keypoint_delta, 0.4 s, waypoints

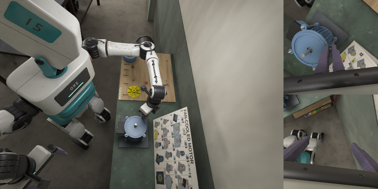R -285 662 7, 0 100 0, -52 0 -86, 128. L 97 838 290, -12 99 -12, 70 17 70, 9. Base. Camera 1019, 8 88 46, 100 -9 0

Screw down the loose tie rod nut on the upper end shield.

R500500500 L500500501517503500483497496 B500500500
